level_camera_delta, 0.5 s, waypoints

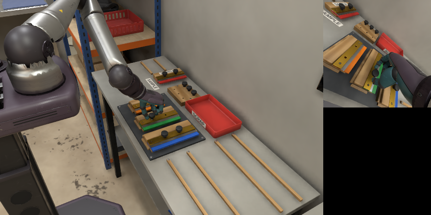R -37 646 796, 0 100 0, 89 0 46, 17, tips 11 25 124, 19 68 125, 6 45 69, -10 41 62, -22 41 56. Base. Camera 1552, 0 61 79, 100 0 0

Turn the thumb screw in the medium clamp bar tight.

R500500500500500500483t497520499i505481497m500500499r500500500l500500500 B500500500
